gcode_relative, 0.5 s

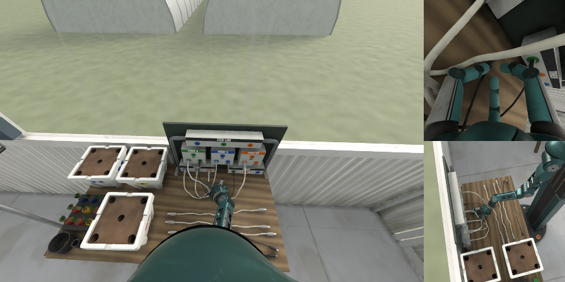R 530 -115 796, 73 -33 -60, -8 -91 40, 24, tips 0 -20 152, 18 10 152, -18 10 153. Base. Camera 108 -8 1694, 67 -7 -74, -10 -100 0

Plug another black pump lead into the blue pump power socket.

G91 G1 X17.6 Y-4.7 Z-2.6 A0.1 B0.0 C1.8 S16.3
M100 (thumb) 0.0 5.3 -2.6
M100 (index) -6.8 -4.6 -3.4
M100 (middle) 7.8 -4.5 -3.1
